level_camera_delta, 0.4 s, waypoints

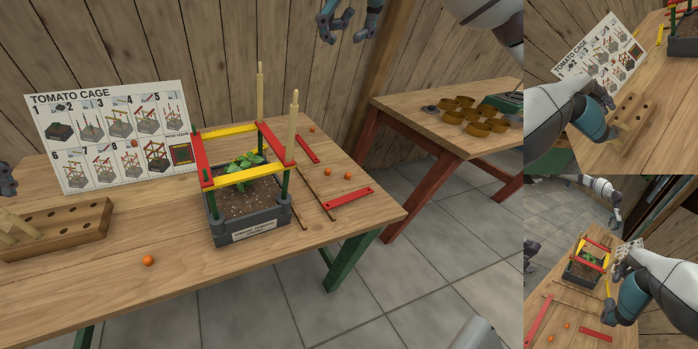R 182 99 533, 0 100 0, -98 0 -22, 24, tips 24 28 133, 25 89 135, 9 55 92. L -543 310 259, 0 100 -3, -16 -3 -99, 36, tips 21 -30 154, 33 -87 155, 9 -86 155. Base. Head -32 43. Camera 493, 0 68 73, 100 0 0

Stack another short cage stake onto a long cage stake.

R500500500500500500499t500499500i500500499m500500500 L500535500499500500500t501501500m500500500 B500500500 E501500
